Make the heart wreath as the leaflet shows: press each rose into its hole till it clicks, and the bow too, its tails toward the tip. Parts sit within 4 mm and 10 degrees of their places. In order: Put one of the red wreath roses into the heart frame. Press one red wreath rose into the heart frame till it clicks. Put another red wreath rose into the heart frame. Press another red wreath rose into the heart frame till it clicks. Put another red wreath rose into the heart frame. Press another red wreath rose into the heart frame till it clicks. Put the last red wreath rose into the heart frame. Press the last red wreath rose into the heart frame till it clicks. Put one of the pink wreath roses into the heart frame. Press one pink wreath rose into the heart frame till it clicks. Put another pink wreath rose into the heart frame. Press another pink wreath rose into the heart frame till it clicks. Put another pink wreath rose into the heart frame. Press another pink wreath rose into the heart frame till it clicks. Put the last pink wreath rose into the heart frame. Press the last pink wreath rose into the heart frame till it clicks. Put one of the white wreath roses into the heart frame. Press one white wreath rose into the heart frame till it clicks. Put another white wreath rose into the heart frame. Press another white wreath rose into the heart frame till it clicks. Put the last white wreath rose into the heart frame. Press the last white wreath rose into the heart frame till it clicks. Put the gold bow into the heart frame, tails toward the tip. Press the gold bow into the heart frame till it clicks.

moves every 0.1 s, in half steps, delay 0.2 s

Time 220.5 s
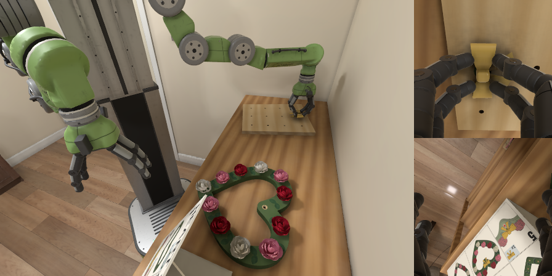C536 R442574329501600499598499519126t518426647i518574647m482574647r482426647e391540380 L604613454500600500402500518018t518517646i518483646m482485646r482515646e529536442

L495442497
L485422486
L473424465
L455452437500504500500
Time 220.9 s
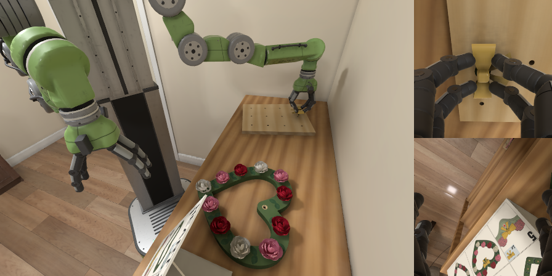C536 R442574329501600499598499519126t518426647i518574647m482574647r482426647e391540380 L604607454500600500402500518016t518516646i518484646m482485646r482515646e527534442

L441482416501506503500
L436496408501506503500
L436498408499504502500
L433498408499504502500
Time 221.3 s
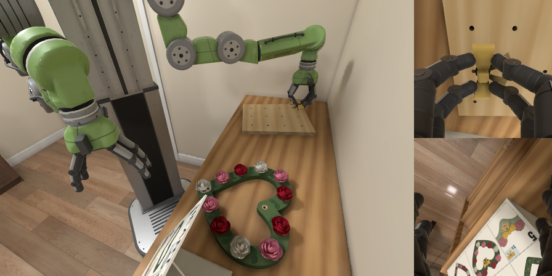C536 R442574329501600499598499519126t518426647i518574647m482574647r482426647e391540380 L594596439500600500402500521015t518516646i518484646m482486646r482515646e514533434

L435498410499506502500e445520474
L436500408499506502500e450534477
L434500407499504502500e457536479
L434498407499504502500e460524481
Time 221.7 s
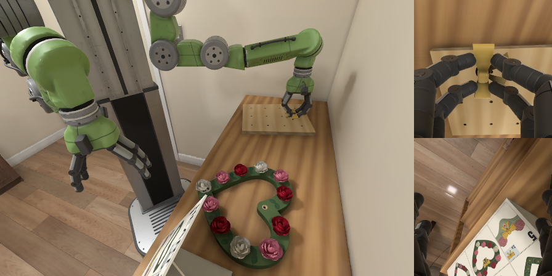C536 R442574329501600499598499519126t518426647i518574647m482574647r482426647e391540380 L582595421501600501403501524015t518515646i518485645m482486646r482515646e505535429

L433500408499506502500e463520483
L435498410499506502500e468510484
L435500410499506502500e474502485
L436500408e478510483
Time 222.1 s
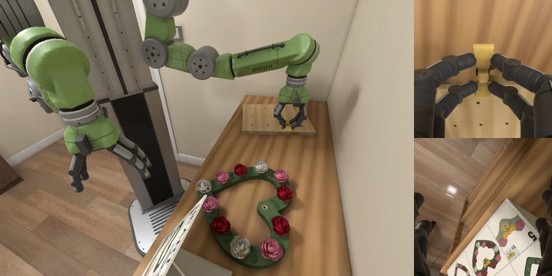C536 R442574329501600499598499519126t518426647i518574647m482574647r482426647e391540380 L569595401501600501404501528014t518515646i518485645m482486646r482514645e495541425

L436498408497504501500e483512482
L436498408499506502500e487502480
L436498408499506502500e491494477
L435498410499506502500e493492474
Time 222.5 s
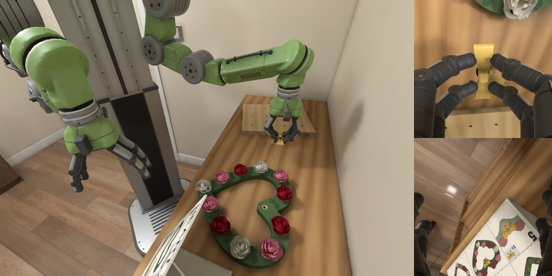C536 R442574329501600499598499519126t518426647i518574647m482574647r482426647e391540380 L554595378501600500405501532014t518515646i518485645m482487646r482514645e490542420

L435498410e495492471
L438498409497504501500i500504499e499492466
L438498412497506501500e499492461
L441498416499506502500e499492458
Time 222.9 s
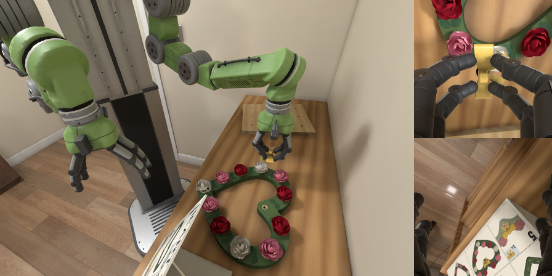C536 R442574329501600499598499519126t518426647i518574647m482574647r482426647e391540380 L542595360500600501406500535013t518515646i518485645m482487646r482514645e489541415

L447498424499504502500r500496499e500488460
L459496442497504501500
L472498463
L487498484
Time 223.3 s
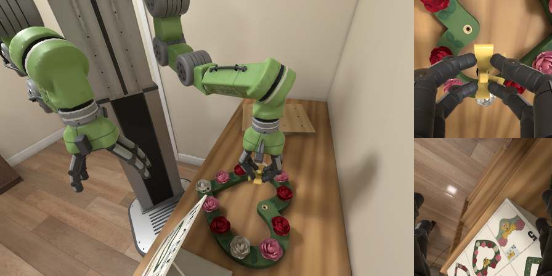C536 R442574329501600499598499519126t518426647i518574647m482574647r482426647e391540380 L528595340500600501408500539013t518515646i518485645m482487646r482514645e488538405

hold
Lm500504498
hold
hold
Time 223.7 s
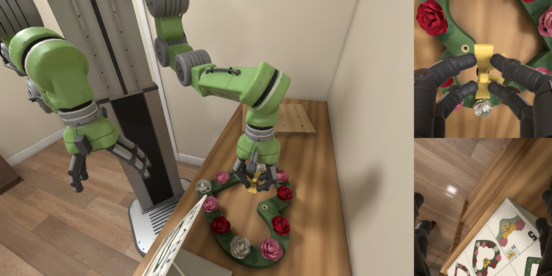C536 R442574329501600499598499519126t518426647i518574647m482574647r482426647e391540380 L526594336500600500408500539013t518515646i518486645m482487646r482514646e488538403

hold
L499500502
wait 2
L510514495e508494491
L522530488
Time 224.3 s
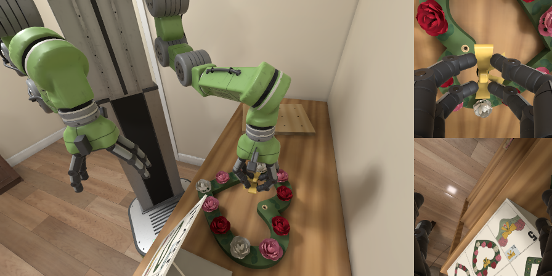C536 R442574329501600499598499519126t518426647i518574647m482574647r482426647e391540380 L526595336500600500408500539013t518515645i518486645m482487645r482514646e488538404

L531544485
L533554483500498500500
L521550490
L507540497
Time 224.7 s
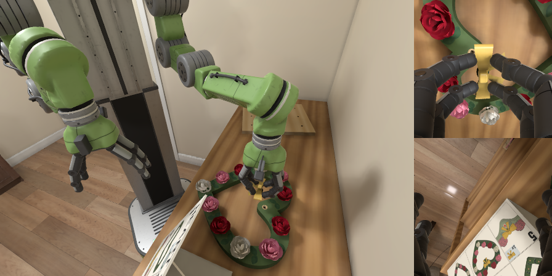C536 R442574329501600499598499519126t518426647i518574647m482574647r482426647e391540380 L530601334500600500408500539013t518515645i518486645m482487645r482514645e491538400

L501532503
L498526503
L498514503
hold
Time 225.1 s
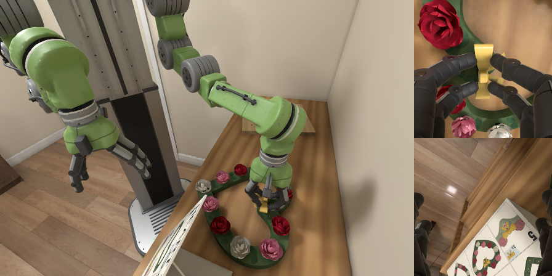C536 R442574329501600499598499519126t518426647i518574647m482574647r482426647e391540380 L533611332499600500408499539013t518515645i518486645m482487645r482514645e493541398

hold
L499500502t500499499i500502499m500502499r500498499
Lt500501500i500501500m500501500r500501500
Li500499500m500499500
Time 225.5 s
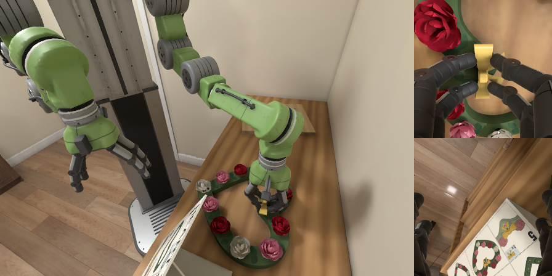C536 R442574329501600499598499519126t518426647i518574647m482574647r482426647e391540380 L533613332500600500408500539013t518515645i518486645m482487645r482514645e493542398

Lt500502500i500498500m500499500r500502500
Lt500503500i500497500m500498500r500503500
Lt500503500i500497500m500497500r500504500
Lt500505500i500494500m500492500r500507500
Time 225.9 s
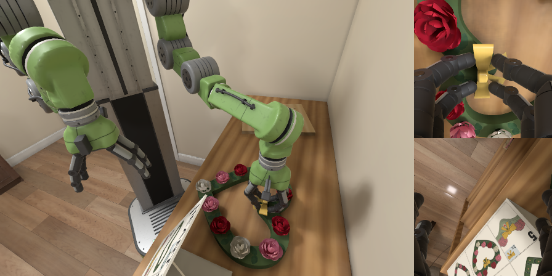C536 R442574329501600499598499519126t518426647i518574647m482574647r482426647e391540380 L533613332500600500408500539017t518516645i518484646m482485646r482515645e493542398

Lt500505501i500494501m500492501r500506501
Li500496501r500505501
Lt500502501
L499490502i500499500m500499500
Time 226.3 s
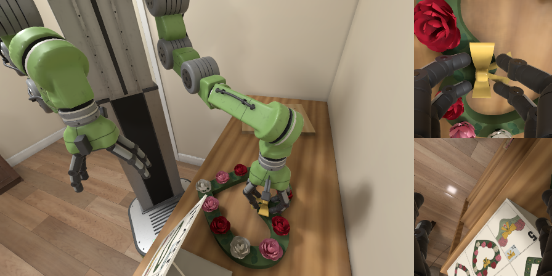C536 R442574329501600499598499519126t518426647i518574647m482574647r482426647e391540380 L533613332500600500408500539028t518522646i518478646m482478646r482522646e493542398

L499478502t500501500
L500476500
hold
L499496502
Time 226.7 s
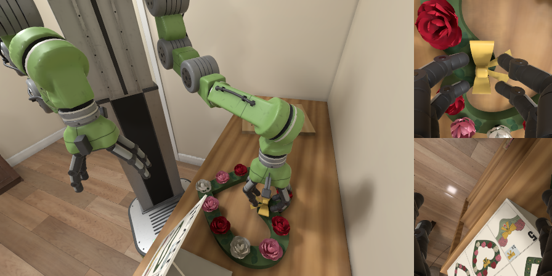C536 R442574329501600499598499519126t518426647i518574647m482574647r482426647e391540380 L533609332500600500408500539031t518524646i518476646m482476647r482523646e493541398

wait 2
Lt500496500i500504500m500505500r500496500
L497500501
Lt500496500i500504500m500505500r500495500
L499502502t500496500i500504500m500505500r500495500
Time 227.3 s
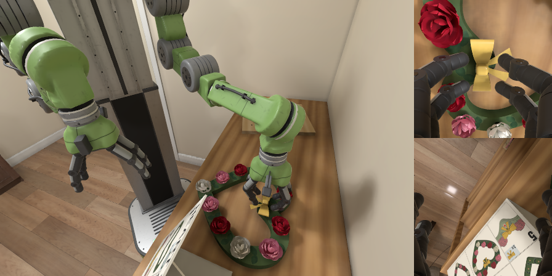C536 R442574329501600499598499519126t518426647i518574647m482574647r482426647e391540380 L533609332500600500408500539028t518522646i518478646m482478647r482522646e493541398

Lt500496500i500504500m500505500r500495500
Lt500496500i500504500m500505500r500495500
L499502502t500496500i500504500m500505500r500495500
Lt500496500i500504500m500505500r500495500
